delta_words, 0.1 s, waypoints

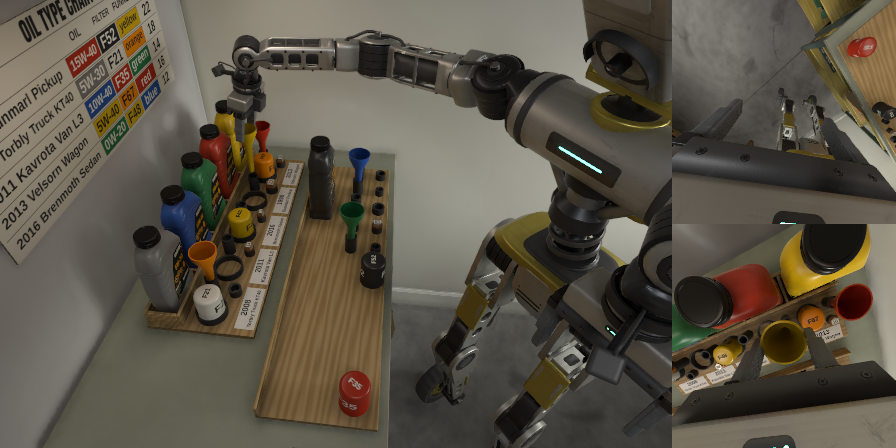R -231 607 978, -16 98 6, 29 -1 96, 56. L 277 457 233, 0 100 0, -50 0 86, 110. Base. Camera 812, 0 69 72, 100 0 0

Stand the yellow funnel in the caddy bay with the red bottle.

R down 30 tipaway 0 close 4 L right 0 B500500500
